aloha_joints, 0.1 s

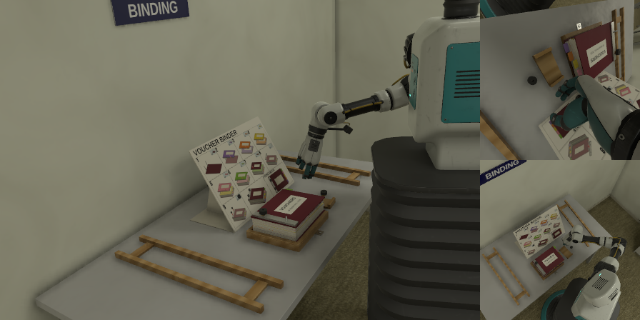R joints -20 60 111 59 -61 -79, 345 -458 97, 32 -46 -83, 8 89 -46, 38, tips 15 21 124, 23 73 125, 6 73 125, -10 40 66, -21 39 60. Torso joints 434. Base. Camera 216 948 696, 25 -90 -36, -97 -23 -9
[-0.357, 1.054, 1.941, 1.036, -1.063, -1.380, 0.39, 0.015, 0.021, 0.124, 0.023, 0.073, 0.125, 0.006, 0.073, 0.125, -0.010, 0.040, 0.066, -0.021, 0.039, 0.060, 0.434, 0.000, 0.000, 0.000]

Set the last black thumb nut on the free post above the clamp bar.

[-0.349, 1.094, 1.865, 1.257, -1.047, -1.413, 0.39, 0.015, 0.020, 0.124, 0.023, 0.073, 0.125, 0.006, 0.073, 0.125, -0.010, 0.040, 0.067, -0.021, 0.040, 0.060, 0.434, 0.000, 0.000, 0.000]
